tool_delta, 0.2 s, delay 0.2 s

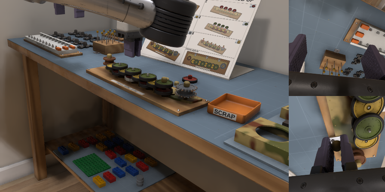R -28 239 984, 0 100 0, -76 -1 -65, 15. L -261 143 1144, 0 100 0, -79 0 61, 94. Base. Camera 323, 2 37 93, 100 -4 0

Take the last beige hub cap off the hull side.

R493438554501500500493 L500500500
